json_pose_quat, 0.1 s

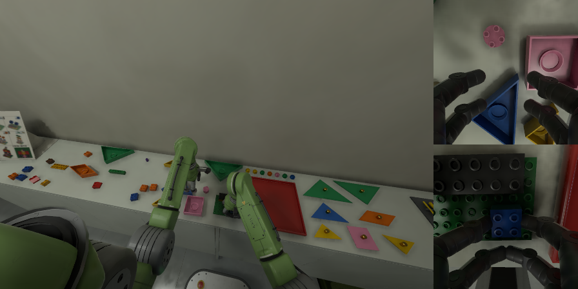R 392 -12 25, 1 1 -100, 3 -100 -1, 25, tips 18 -19 146, 18 21 146, -18 5 141, -18 -5 141. L 466 198 86, 0 0 -100, -100 -3 0, 44, tips 18 30 146, 18 -30 146, -18 -30 146, -18 30 146. Base. Camera 111 15 723, 71 13 -69, 18 -98 0
{"right": {"position": [0.392, -0.012, 0.025], "rotation": [0.003, -1.000, -0.016, -0.006], "gripper": 0.025, "thumb": [0.018, -0.019, 0.146], "index": [0.018, 0.021, 0.146], "middle": [-0.018, 0.005, 0.141], "ring": [-0.018, -0.005, 0.141]}, "left": {"position": [0.466, 0.198, 0.086], "rotation": [0.001, -0.719, 0.695, -0.002], "gripper": 0.044, "thumb": [0.018, 0.030, 0.146], "index": [0.018, -0.030, 0.146], "middle": [-0.018, -0.030, 0.146], "ring": [-0.018, 0.030, 0.146]}, "base": [0.000, 0.000, 0.000]}

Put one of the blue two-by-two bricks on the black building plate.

{"right": {"position": [0.390, -0.012, 0.016], "rotation": [0.002, -1.000, -0.016, -0.001], "gripper": 0.010, "thumb": [0.018, 0.009, 0.132], "index": [0.018, -0.019, 0.125], "middle": [-0.018, -0.016, 0.128], "ring": [-0.018, 0.015, 0.129]}}
